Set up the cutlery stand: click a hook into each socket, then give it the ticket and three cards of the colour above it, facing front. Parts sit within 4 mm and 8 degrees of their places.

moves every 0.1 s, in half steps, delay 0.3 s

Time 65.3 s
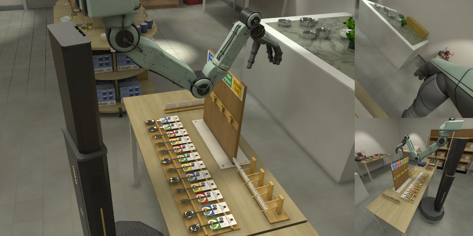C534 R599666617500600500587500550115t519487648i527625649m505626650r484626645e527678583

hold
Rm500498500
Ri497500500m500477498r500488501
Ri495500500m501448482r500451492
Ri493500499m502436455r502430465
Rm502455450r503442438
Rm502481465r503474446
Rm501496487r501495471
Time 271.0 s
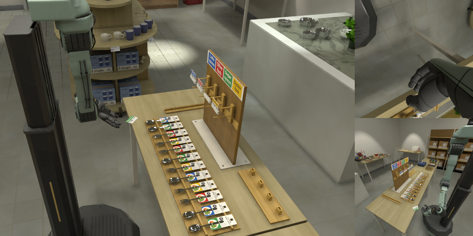C534 R415795674587527458506577563020t519537649i531575650m508576650r487549580e393730605

R503508510482478496500
R503508510482478496500
R501506510479476494500
R503506508479476494500
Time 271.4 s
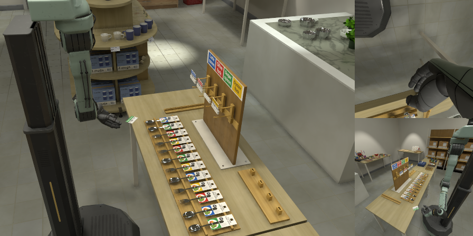C534 R416796677594517472499586550020t519537649i531575650m508576650r487549580e392729606

R503508510481476494500
R503508508481476494500
R503506508479476494500
R505506508479476494500
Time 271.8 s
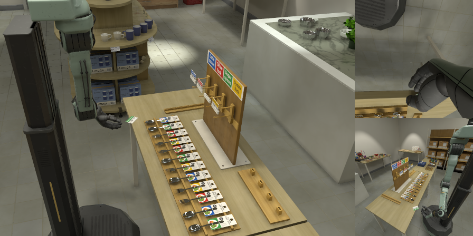C534 R417798680599510487496593536020t519537649i531575650m508576650r487549580e391729607

R505506510482476496500
R503508508482476496500
R503506508481478494500
R505504508483480494500
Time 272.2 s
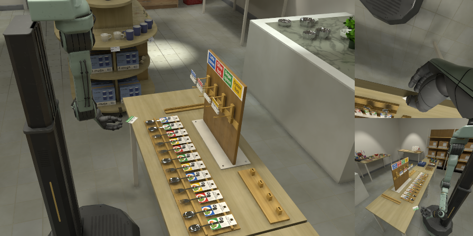C534 R417799682600504504496598520020t519537649i531575650m508576650r487549580e391729607

R503504508486484495500
R502504504490488497500
R502500504494492499500
R500500500
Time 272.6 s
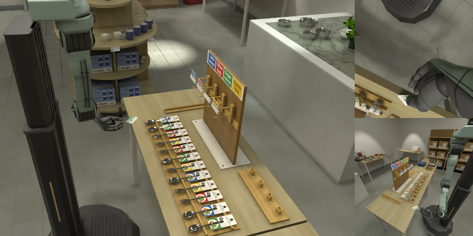C534 R418800685598501521498600506020t519537649i531575650m508576650r487549580e391729606

hold
R500500500
hold
R523498506t500505500i500497500m500496500
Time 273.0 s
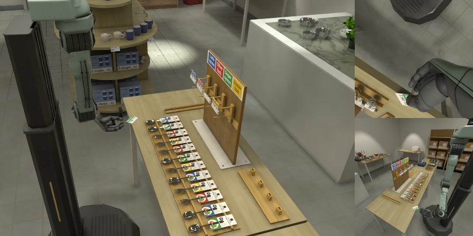C534 R418801686596501527499600500020t519537649i531575650m508576650r487549580e392729605

R560496515500502498500t500506500i500496500m500495500
R564490514t500506500i500496500m500495500
R533482507t500505500i500496500m500495500
R506466501t500505500i500496500m500495500
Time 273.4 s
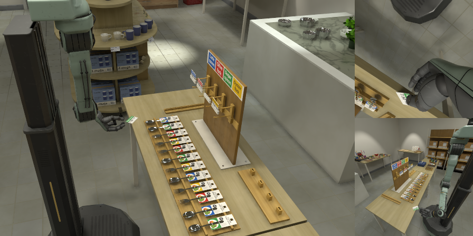C534 R422800687596501527499600500016t519539649i531574650m508574650r487549580e392730605

R498448498t500505500i500496500m500495500
R502438496502502500500t500505500i500495500m500494500
R509434491506506497500i500495500
R521432486512510497500i500499500m500498499
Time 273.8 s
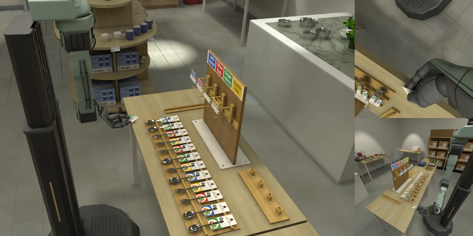C534 R429795689597500526500600500003t520546649i531569650m508567650r487549580e395730604

R534432477518516496500t501510496i499497498m499496497r500500498
R543430468524522494500t502517493i498494497m499493496r500500496
R547432463528526493500t502521492i498491496m499490495
R549430463528528493500t502519493r500500496
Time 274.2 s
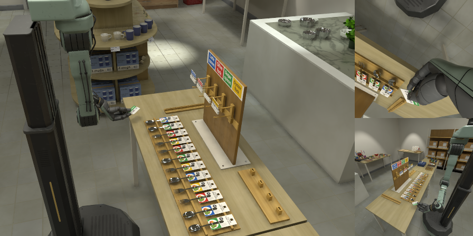C534 R432780686598499521500600506000t520547650i531566650m508565651r487549580e397731597

R551430463528528495500r500500497
R551432463530528495500r500500497
R553432461528528493500r500501497
R553430463528526493500
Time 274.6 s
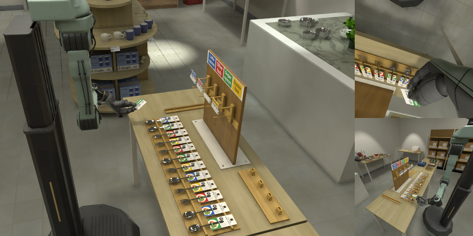C534 R442764677600494501506597526000t520549649i531566649m508564650r487549575e399731590

R551430463528526493500r500501497
R551430463528528493500
R551430463528528495500r500501497
R551430463528526495500
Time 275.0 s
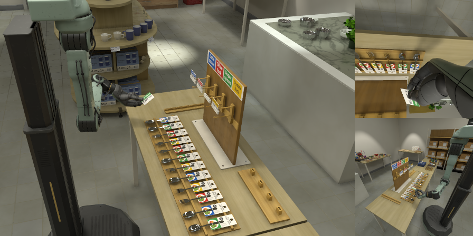C534 R454749668598493480515589544000t520549649i531566649m508564650r487550572e400731586

R553428463528526493500
R553428463528526493500r500501499
R553428463528526495500
R553430463528526495500
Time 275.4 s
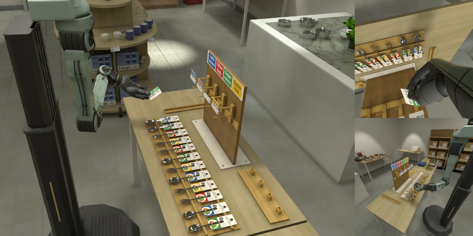C534 R465733659591498459528577557000t520549649i531566649m508564650r486551568e400731586

R553432465528528495500
R553438467528528495500
R555448469528526495500
R556462473528526493500
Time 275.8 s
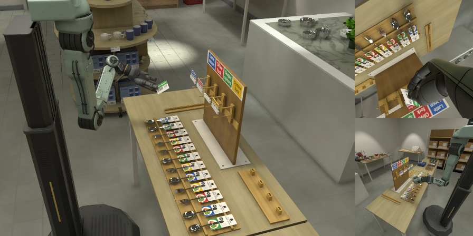C534 R477718650581506442542563566000t520549649i531566649m508564650r486552568e401731591

R556476477526526494500
R558484478526526496500
R558488480528524495500
R556490479528524495500
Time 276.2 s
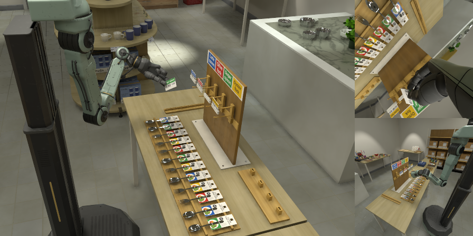C534 R489708642568518429558546567000t520549649i531566649m508564650r486552568e405730600

R556488479528524495500
R558488478528526495500
R558488478528526495500
R556488477528524495500
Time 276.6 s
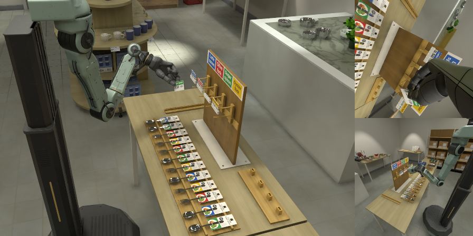C534 R501706637553532422572531562000t520549649i531566649m508564650r486552568e413729607

R556488477528524495500
R558486475528526495500
R558486475528524495500
R556488475528524495500
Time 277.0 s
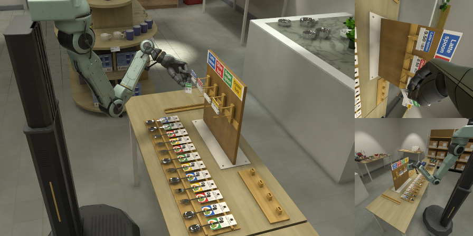C534 R513704632538548421584516551000t520549649i531566649m508564650r486552568e423725613

R556488477528524495500
R554492481524520496500
R551498489516514497500
R540504498508508499500
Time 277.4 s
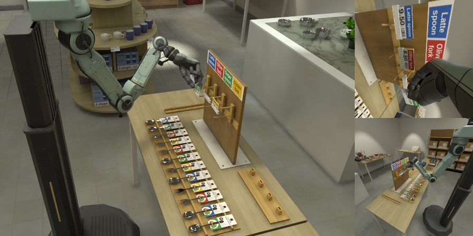C534 R525702627525564427593505535000t520549649i531566649m508564650r486552568e434721616

R526506504
R514504505
R504500502500498498500
hold
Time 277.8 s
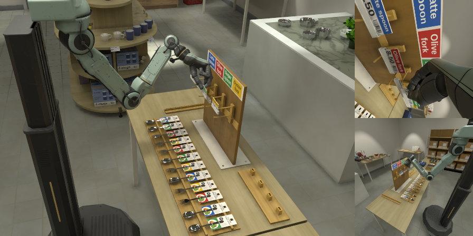C534 R535703625518571432597501526000t520549649i531566649m508564650r486552568e444716617

hold
hold
R500502504500498500500
R503502506498494502500
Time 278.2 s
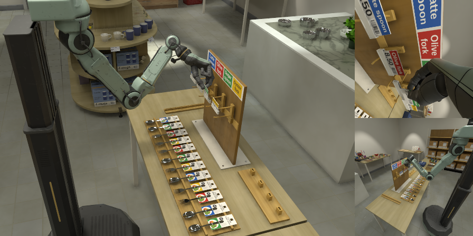C534 R536703626519571432596500527000t520549649i531566649m508564650r486552568e444716617

R505504510496490502500
R507506511496486504500
R507508511496486504500
R507508509496490502500t501518493m499490495
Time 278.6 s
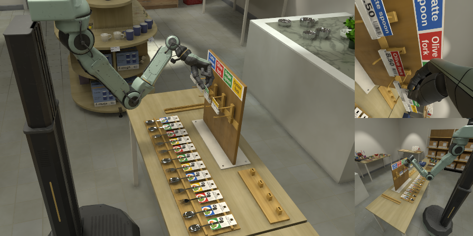C534 R537703627521570432595501530000t520549649i531566649m508564650r486552568e444716617

R503508506498494502500
R500508502
hold
hold
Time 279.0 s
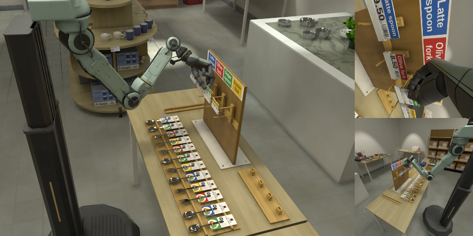C534 R538705629525569432592505538000t520549648i531566649m508564650r486552568e444716617

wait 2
R498500502
R496498504504502500500
R497498506506502499500
R500504502508502501500
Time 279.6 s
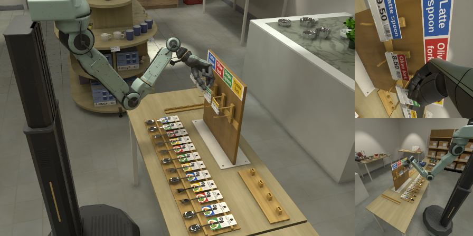C534 R538706629525569432592505538000t520549648i531566649m508564650r486552568e443717617

R502510496512502503500
R501512494510500503500
R501512494
R500506498502500500500
